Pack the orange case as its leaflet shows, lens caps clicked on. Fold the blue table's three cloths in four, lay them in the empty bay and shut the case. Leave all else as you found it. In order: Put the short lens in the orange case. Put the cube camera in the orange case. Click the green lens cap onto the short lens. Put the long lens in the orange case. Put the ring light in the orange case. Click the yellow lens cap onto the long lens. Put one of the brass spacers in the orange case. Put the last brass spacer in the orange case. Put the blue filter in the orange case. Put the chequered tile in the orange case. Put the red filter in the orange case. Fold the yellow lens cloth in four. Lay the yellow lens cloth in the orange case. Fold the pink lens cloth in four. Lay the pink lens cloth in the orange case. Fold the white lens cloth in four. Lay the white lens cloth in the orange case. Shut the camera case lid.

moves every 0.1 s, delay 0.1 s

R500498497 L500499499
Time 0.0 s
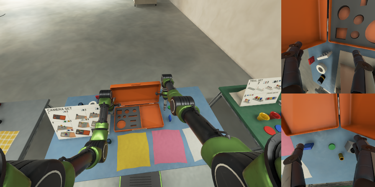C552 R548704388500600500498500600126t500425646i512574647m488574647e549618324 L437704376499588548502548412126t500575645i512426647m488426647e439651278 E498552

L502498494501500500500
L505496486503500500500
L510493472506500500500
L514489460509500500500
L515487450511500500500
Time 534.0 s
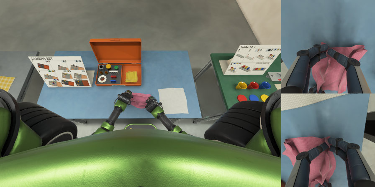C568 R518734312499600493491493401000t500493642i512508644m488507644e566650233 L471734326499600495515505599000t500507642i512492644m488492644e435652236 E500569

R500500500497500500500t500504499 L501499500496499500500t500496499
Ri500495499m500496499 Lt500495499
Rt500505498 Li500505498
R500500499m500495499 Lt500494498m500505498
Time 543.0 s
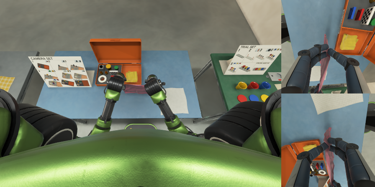C568 R516682337501599514491514401000t500493642i512507645m488506645e558652241 L464682341501599514495486599000t500507643i512493645m488493645e437652237 E500569

R502504522504500500500 L502504522504500500500
R502504523 L502504523
R502504523503500499500 L502504524503500500500
R502504524503500499500 L502504524503500500500
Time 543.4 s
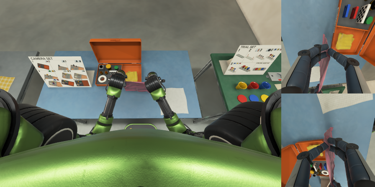C568 R516683344501599517491517402000t500493642i512507645m488506645e556653244 L465683348501599517495483598000t500507643i512493645m488493645e439653241 E500569

R502504524 L502504523503500500500
R502505522503500500500 L501505522503500499500
R501505520 L501505520
R501506517502500500500 L501506517502500500500
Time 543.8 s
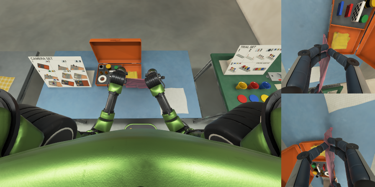C568 R517685352502598519491519402000t500493642i512507645m488506645e553653249 L465685356501598519495481598000t500507643i512493645m488493645e441653247 E500569

R501506513 L501505514
R501506509 L501507508
R501507504 L500507504
R500508500 L500508500500500500500
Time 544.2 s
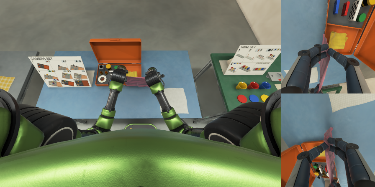C568 R517687357502598520491520402000t500493642i512507645m488506645e552653252 L465687360501598520495480598000t500507643i512493645m488493645e442653250 E500569

R500509497499500500500 L500508498499500500500
R500510494498500500500 L500509495498500500500
R500509492 L500510492498500500500
R499510488497500501500 L499510488497500500500
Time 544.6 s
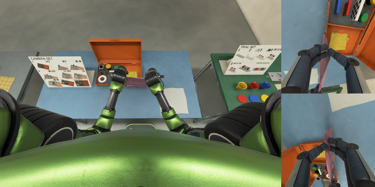C568 R517690356502598519491519402000t500493642i512507645m488506645e552653251 L465690360501598519495481598000t500507643i512493645m488493645e442653250 E500569

R499510484497500501500 L499510484497500500500
R499510482496500501500 L499510482496500500500
R499510481496500500500 L499510481496500500500
R499511481496500500500 L499511481496500500500
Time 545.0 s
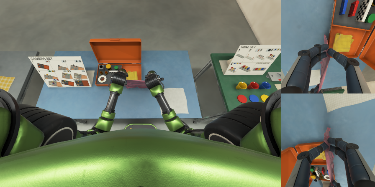C568 R517693351501599516491516402000t500493642i512507645m488506645e553653249 L465693355501599516495484599000t500507643i512493645m488493645e441653247 E500569

R499512480496500500500 L499512480
R499513480 L499513480497500500500
R499513480497500500500 L499514479496500500500
R499514480496500500500 L499514480496500501500
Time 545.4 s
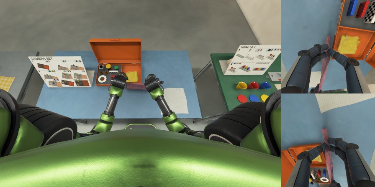C568 R517698345501599512491512401000t500493642i512507645m488506645e555653245 L465698349501599512495488599000t500507643i512493645m488493645e439653243 E500569

R498515480496500501500 L499516479496500501500
R498517480496500501500 L499516480496500501500
R499517481496500501500 L498516481496500500500
R500512486497500500500 L499512486
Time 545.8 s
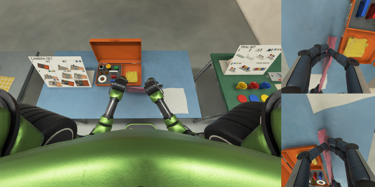C568 R516703339500600507491507401000t500493642i512507645m488506645e557653242 L464703343500600507495493600000t500507643i512493645m488493645e438652239 E500569

R500506491
R500502496
hold
hold
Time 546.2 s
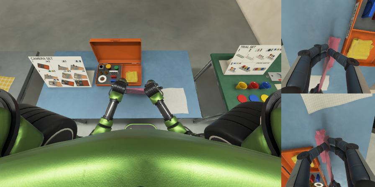C568 R516705337500600506491506401000t500493642i512507645m488506645e558652242 L464705341501600506495494600000t500507643i512493645m488493645e438652238 E500569

hold
hold
hold
hold
L500499498
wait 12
R499505493499500500500 L500505494499500500500
R499510488497500500500 L500510488497500500500
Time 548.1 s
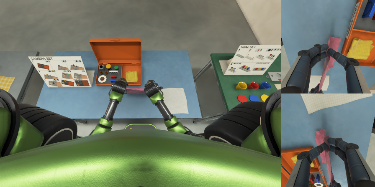C568 R516705337500600506491506401000t500493643i512507645m488506645e558652242 L464705341501600506495494600000t500507643i512493645m488493645e438652238 E500569

R499515483496500500500 L499515483496500501500
R499516481496500501500 L499516480496500501500
R499517480496500501500 L499517480496500501500
R499517480496500501500 L499517480496500500500
